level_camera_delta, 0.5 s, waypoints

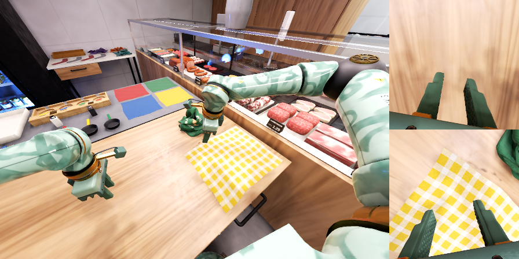R 44 378 377, -10 98 15, 7 -15 99, 50. L -272 421 171, 2 100 -1, 35 -1 -94, 28. Base. Head -20 43. Camera 1364, 0 68 73, 100 0 0

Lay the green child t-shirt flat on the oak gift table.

R499483561512538511510 B500500500
